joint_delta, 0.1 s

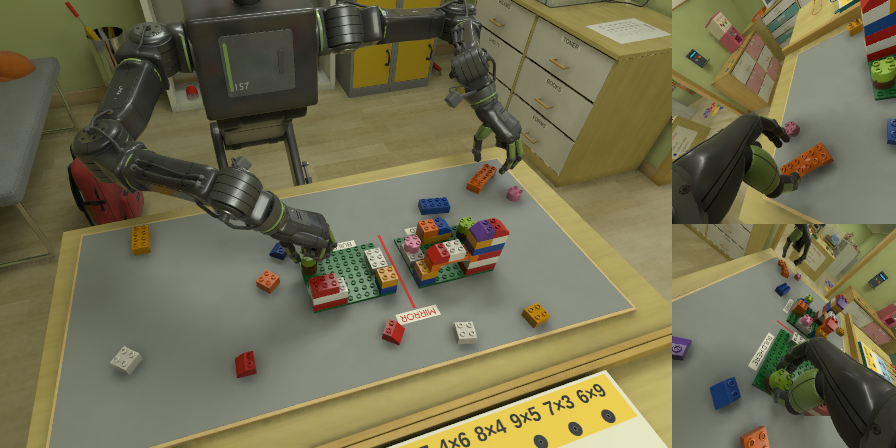R joints 81 21 -76 69 105 -71 -46, 542 -11 60, -1 0 -100, 2 100 0, 24, tips 15 28 124, 24 67 125, 6 67 125, -10 43 56, -22 42 51. L joints 123 95 -121 122 54 -75 65, 405 470 71, 2 3 -100, -83 -55 -3, 48, tips 15 -15 124, 24 -78 125, 6 -78 125, -10 -41 66, -21 -39 59. Torso joints 306. Base. Camera 1051 -123 673, -66 22 -71, 31 95 1

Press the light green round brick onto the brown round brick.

R498498499498498502499485t503525491i498486496m500488496r500500500l501500500 L500500500500500500500501t500500500i500500500m500499500r500500500l500500500 B500500500
